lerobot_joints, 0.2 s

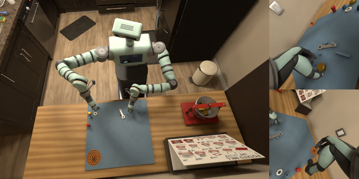R joints 87 88 -49 108 118 -92 45, 508 -295 286, 3 -14 -99, 91 42 -3, 28, tips 13 12 90, 13 67 92, 5 36 62. L joints 78 31 -68 108 71 -97 99, 472 -43 52, -1 0 -100, -92 39 1, 43, tips 13 -11 105, 18 -67 106, 3 -67 105. Torso joints 228. Base. Camera 847 -36 1207, -43 3 -90, 10 99 -1
{"right_j1.pos": 86.6, "right_j2.pos": 87.5, "right_j3.pos": -49.4, "right_j4.pos": 108.0, "right_j5.pos": 118.3, "right_j6.pos": -91.9, "right_j7.pos": 44.7, "right_grip.pos": 34, "right_thumb_x.pos": 12.8, "right_thumb_y.pos": 11.6, "right_thumb_z.pos": 90.3, "right_index_x.pos": 13.0, "right_index_y.pos": 67.1, "right_index_z.pos": 91.6, "right_middle_x.pos": 5.4, "right_middle_y.pos": 36.4, "right_middle_z.pos": 62.1, "left_j1.pos": 77.8, "left_j2.pos": 30.6, "left_j3.pos": -68.0, "left_j4.pos": 108.3, "left_j5.pos": 70.7, "left_j6.pos": -96.8, "left_j7.pos": 98.8, "left_grip.pos": 54, "left_thumb_x.pos": 13.0, "left_thumb_y.pos": -11.1, "left_thumb_z.pos": 104.6, "left_index_x.pos": 18.0, "left_index_y.pos": -67.2, "left_index_z.pos": 105.8, "left_middle_x.pos": 2.9, "left_middle_y.pos": -66.9, "left_middle_z.pos": 105.1, "t1.pos": 228.1, "forward.pos": 0.0, "left.pos": 0.0, "turn_left.pos": 0.0}

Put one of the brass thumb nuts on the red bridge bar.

{"right_j1.pos": 86.6, "right_j2.pos": 87.5, "right_j3.pos": -49.4, "right_j4.pos": 108.0, "right_j5.pos": 118.3, "right_j6.pos": -91.9, "right_j7.pos": 44.8, "right_grip.pos": 35, "right_thumb_x.pos": 12.4, "right_thumb_y.pos": 11.1, "right_thumb_z.pos": 90.5, "right_index_x.pos": 12.7, "right_index_y.pos": 67.1, "right_index_z.pos": 91.6, "right_middle_x.pos": 5.5, "right_middle_y.pos": 36.6, "right_middle_z.pos": 61.8, "left_j1.pos": 76.3, "left_j2.pos": 30.2, "left_j3.pos": -68.8, "left_j4.pos": 107.9, "left_j5.pos": 68.0, "left_j6.pos": -95.6, "left_j7.pos": 98.4, "left_grip.pos": 48, "left_thumb_x.pos": 13.0, "left_thumb_y.pos": -16.0, "left_thumb_z.pos": 104.1, "left_index_x.pos": 18.0, "left_index_y.pos": -63.2, "left_index_z.pos": 105.3, "left_middle_x.pos": 3.9, "left_middle_y.pos": -65.4, "left_middle_z.pos": 105.1, "t1.pos": 228.1, "forward.pos": 0.0, "left.pos": 0.0, "turn_left.pos": 0.0}
